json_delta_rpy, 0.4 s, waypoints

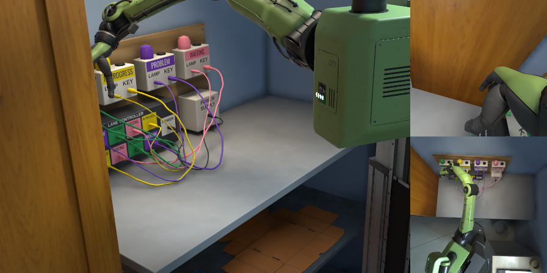R 537 -469 1105, 0 24 -97, 93 36 9, 49, tips 16 3 124, 15 91 126, 6 43 75, -10 40 66. Base. Camera 583 818 1455, -23 -90 -36, -96 27 -6

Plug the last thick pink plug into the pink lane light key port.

{"arm": {"position": {"x": -45.5, "y": 4.9, "z": 13.2}, "rotation": {"roll": 16.4, "pitch": 20.5, "yaw": -7.4}, "thumb": {"thumb_x": -0.4, "thumb_y": -0.6, "thumb_z": -0.1}, "index": {"index_x": -0.1, "index_y": -0.1, "index_z": 0.0}, "middle": {"middle_x": 0.0, "middle_y": 0.0, "middle_z": 0.1}, "ring": {"ring_x": -0.1, "ring_y": -0.3, "ring_z": -0.5}}, "base": {"forward": 0.1, "left": 0.0, "turn_left": 0.0}}
